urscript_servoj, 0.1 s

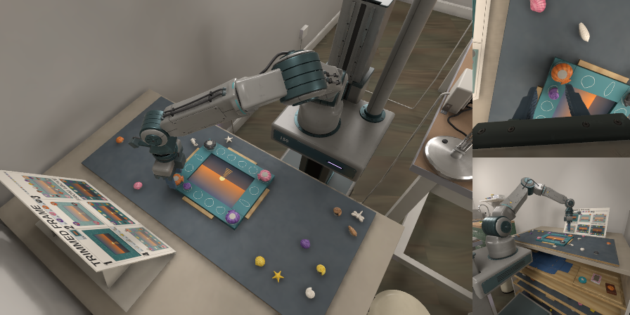R joints -12 46 -57 93 43 64 8, 554 -229 90, 1 0 -100, -90 -43 -1, 45. Torso joints 494. Base. Camera 817 228 864, -45 -37 -82, -59 81 -4
servoj([-0.2039, 0.8101, -0.9880, 1.6292, 0.7472, 1.1155, 0.1421])
rq_move(150)
set_torso([0.494])
set_base([0.000, 0.000, 0.0000])

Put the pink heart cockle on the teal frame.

servoj([-0.0874, 0.8664, -0.9452, 1.4769, 0.7379, 1.1734, -0.0151])
rq_move(143)
set_torso([0.495])
set_base([0.000, 0.000, -0.0004])
